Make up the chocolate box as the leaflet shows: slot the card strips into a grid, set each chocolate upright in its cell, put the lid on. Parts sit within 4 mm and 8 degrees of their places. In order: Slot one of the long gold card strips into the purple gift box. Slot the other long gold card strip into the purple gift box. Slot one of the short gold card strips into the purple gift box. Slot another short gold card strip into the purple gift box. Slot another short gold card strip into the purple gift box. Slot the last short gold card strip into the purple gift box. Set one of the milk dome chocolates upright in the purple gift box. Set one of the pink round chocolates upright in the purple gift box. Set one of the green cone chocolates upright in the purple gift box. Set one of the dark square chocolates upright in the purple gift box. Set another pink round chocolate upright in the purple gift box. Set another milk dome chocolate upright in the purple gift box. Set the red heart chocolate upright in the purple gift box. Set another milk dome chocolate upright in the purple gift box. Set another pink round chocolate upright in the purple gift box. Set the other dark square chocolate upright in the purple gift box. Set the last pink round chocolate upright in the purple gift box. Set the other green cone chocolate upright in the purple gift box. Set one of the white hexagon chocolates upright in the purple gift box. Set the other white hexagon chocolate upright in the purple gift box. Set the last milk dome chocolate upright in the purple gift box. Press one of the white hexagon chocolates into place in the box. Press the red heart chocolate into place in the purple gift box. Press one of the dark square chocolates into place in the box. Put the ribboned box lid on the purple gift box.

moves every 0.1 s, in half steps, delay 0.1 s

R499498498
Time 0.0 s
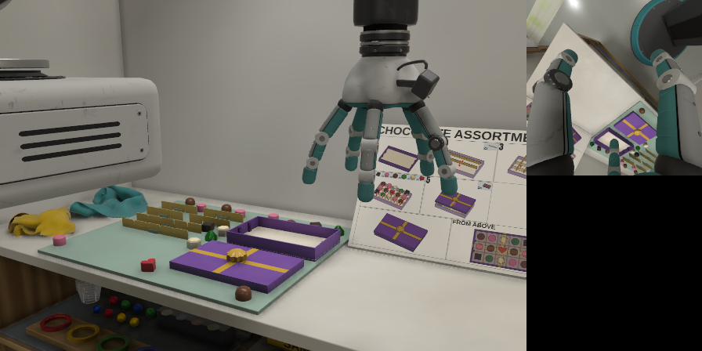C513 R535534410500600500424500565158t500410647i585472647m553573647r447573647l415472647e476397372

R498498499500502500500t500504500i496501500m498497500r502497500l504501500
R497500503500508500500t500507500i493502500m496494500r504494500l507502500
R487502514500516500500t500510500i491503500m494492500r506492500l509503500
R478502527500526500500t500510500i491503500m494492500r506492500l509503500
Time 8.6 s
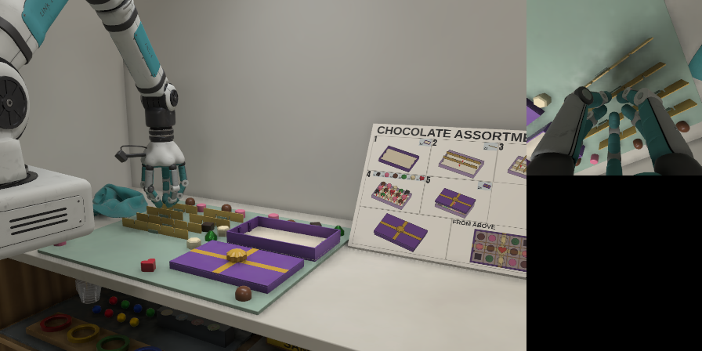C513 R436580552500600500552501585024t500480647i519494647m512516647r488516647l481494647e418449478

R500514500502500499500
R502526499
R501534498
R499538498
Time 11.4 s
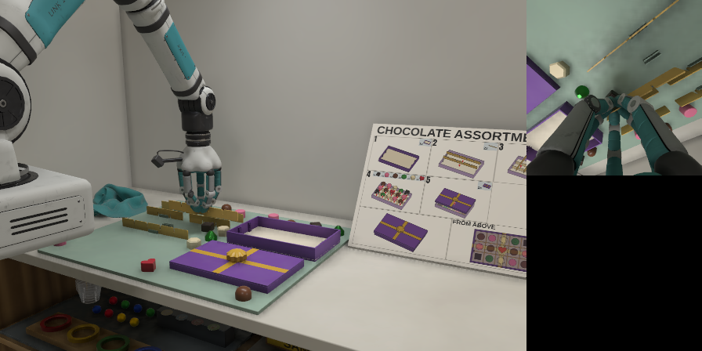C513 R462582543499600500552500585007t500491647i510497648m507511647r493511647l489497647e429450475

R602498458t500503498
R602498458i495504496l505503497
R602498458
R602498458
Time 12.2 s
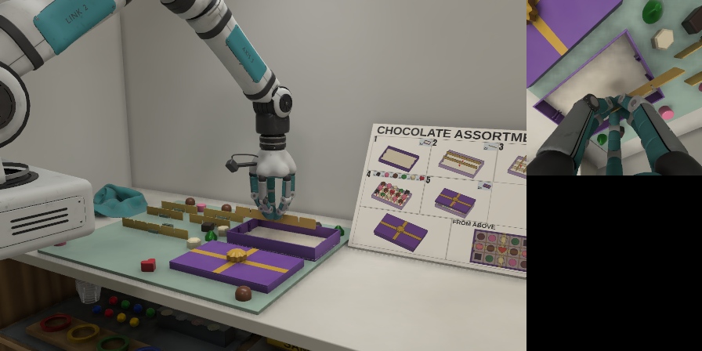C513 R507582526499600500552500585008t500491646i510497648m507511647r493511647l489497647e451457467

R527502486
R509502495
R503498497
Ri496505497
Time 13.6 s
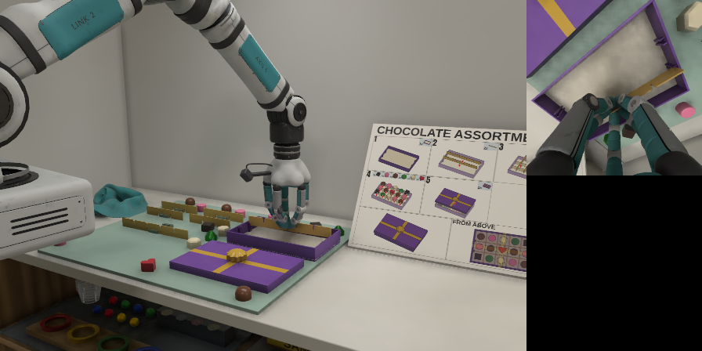C513 R511587525500600500551500586008t500491646i510497648m507511647r493511647l489497647e454461468

R499512496
R499506498
hold
Rl503504498
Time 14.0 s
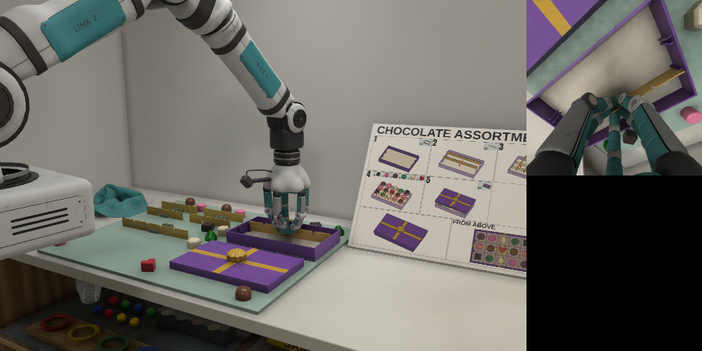C513 R511590525500600500551500586008t500490645i510497647m507511647r493511647l489497647e455462468

Rt500498499i501504498m499498498r501498498l499503499
Rt500491500i509502500m502502499r498502499l492501500
Rt500486501i514500501m505505500r495505500l487499501
R499494498t500489501i513499501m505505500r495505500l488498501
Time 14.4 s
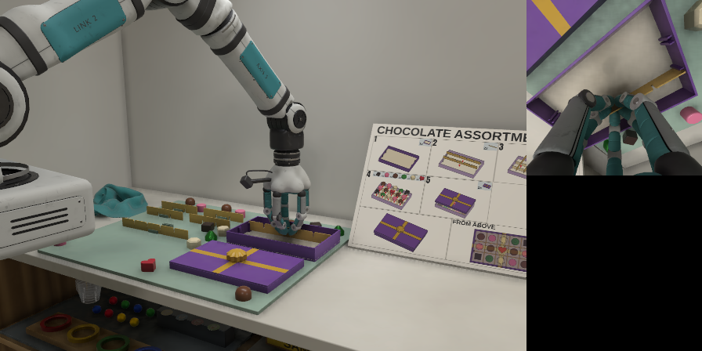C513 R511590525500600500551500586018t500482645i516497647m509514646r491514646l484497646e455463469

R499490498t500495501i509497500m504504501r495505501l492497501
R499488498i503497499m502502500r498502500l498498499
Ri499498499l501499499
Rt500501500r501500500l502500500
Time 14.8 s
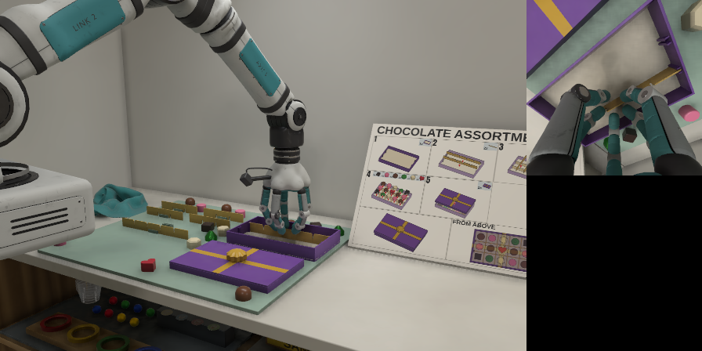C513 R511588525500600500551500586028t500477646i524494647m513517646r487517646l477494646e454462468

Ri498500500
Ri498500500
R499496498l501500500
R499488496t500501500
R497478497l501499500
R485468500t500501501i499499500l501499500
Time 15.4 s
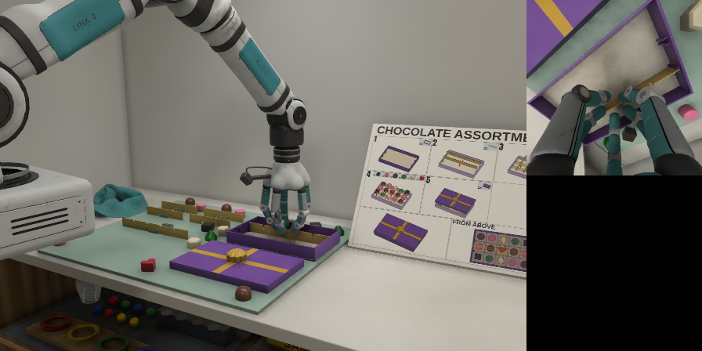C513 R510587525500600500551500586027t500478646i521494647m513517646r488518647l479494647e454460468

R467466507i498499500m499499500r500499500l502500500
R437478513t500501500i497500499m499498499r501497499l503501499
R414492517t500505498i492502497m495494497r505493497l508502496
R402498521t500501500i499500500m499500500r500499500l501500500
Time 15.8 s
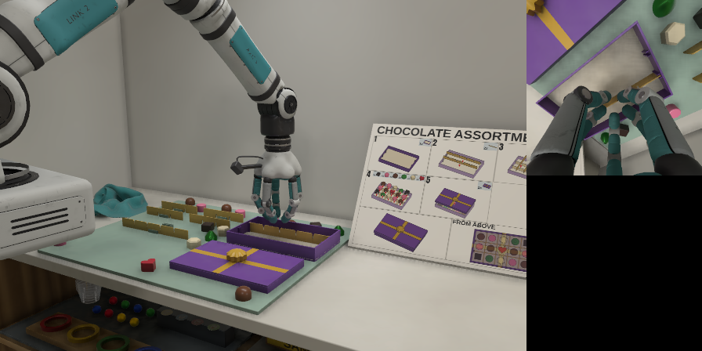C513 R501582527500600500551500586024t500479647i519494646m512516646r488516646l481494646e447454468

R398498520
R396498520m502502502
R396498520r499502501
R396498522
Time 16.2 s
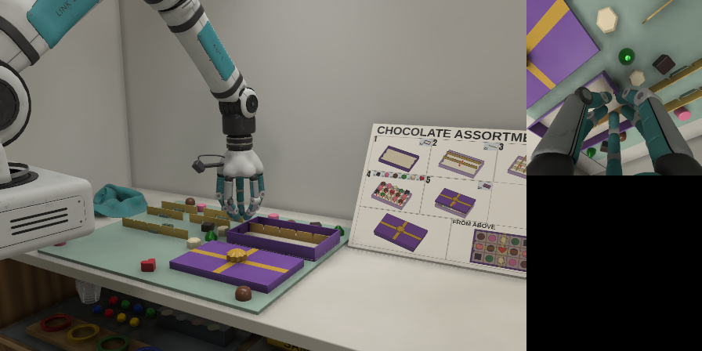C513 R479582531500600500551500586023t500480647i518494646m511516646r488515646l482494647e436449470

R396498520
R396496520500502500500
R396498520
R398498522
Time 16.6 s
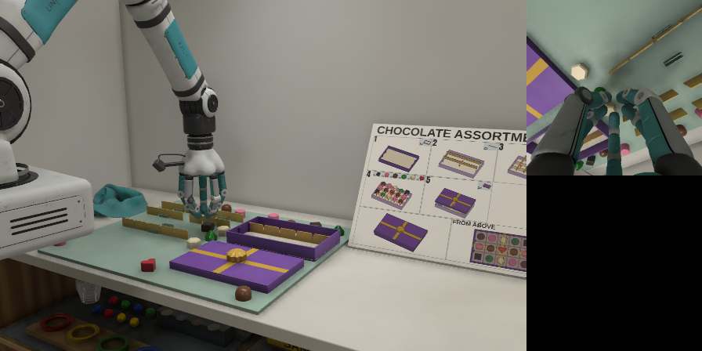C513 R459582535501600500552500585024t500480647i518494646m512516647r488516647l482494647e428446471

R399498519
R405498518
R419498514
R446500508
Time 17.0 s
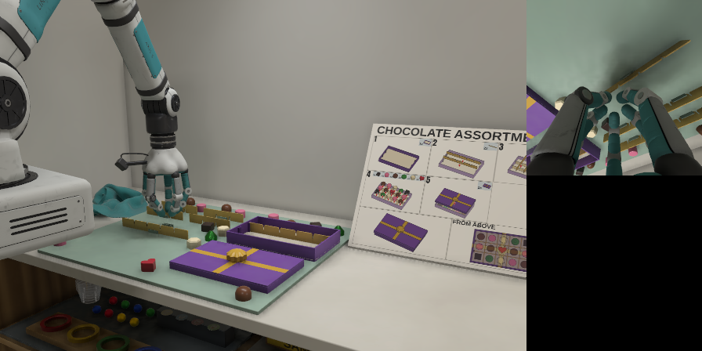C513 R435582540501600500552500585024t500480647i518494646m512516647r488516647l482494647e416444473

R472502504
hold
hold
hold
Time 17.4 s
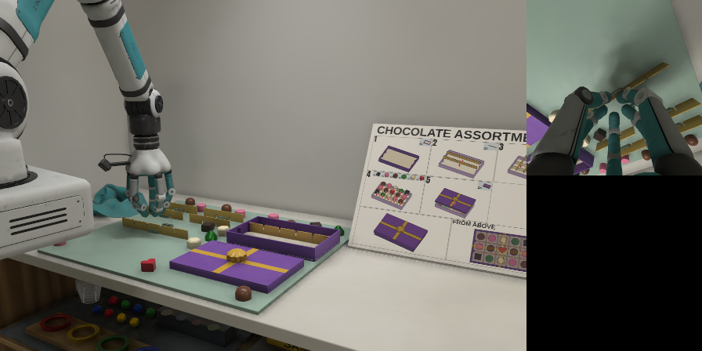C513 R430583541501600500552500585024t500480647i518494646m512516647r488516647l482494647e415444474

R498504499
R496514499
R498530499
R499540498t500502500i499500500m499498500r501498500l502500500
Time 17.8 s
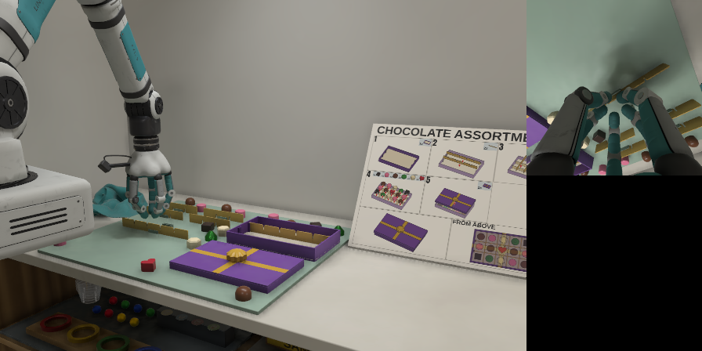C513 R429585542500600500552500585024t500480647i518494646m512516647r488516647l482494647e415446476

R501534498t500505500i496501500m497496500r503496500l505501500
R501520498t500505500m497496500r503496500l505502500
Rt500505500i496502500m496496500r503496500l505502500
R499500496t500505500i496502500m496495500r503495500l505502500
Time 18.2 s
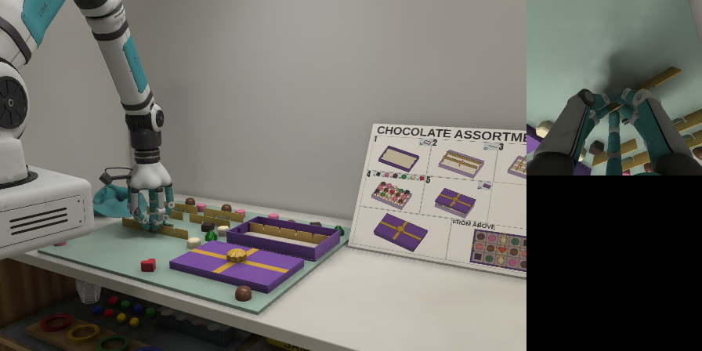C513 R429591542500600500552500585015t500485647i515495646m510513647r491513647l486495647e416449479

Rt500505500i496502500m496495500r504495500l506502500
Rt500505500i495502500m499499499r501499499l506502499
Rt500506499i494502499l509503500
Rt500507499i493502499l509503500
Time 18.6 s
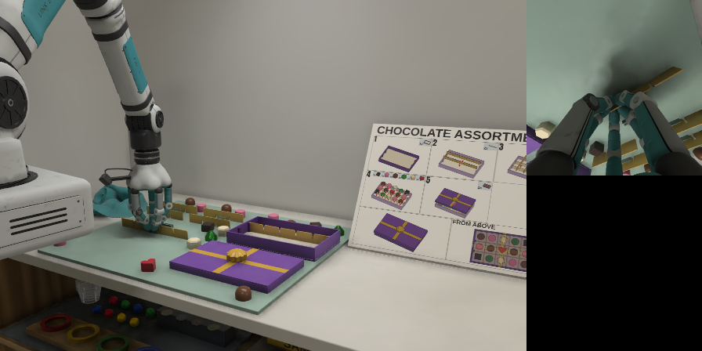C513 R429591542500600500552500585009t500489648i513496648m508511648r492511648l489496649e415449479

Ri492503501r500499499
Ri491503500
Rt500506496i492502494m496493496r504494496l510503494
R501492498r504493496
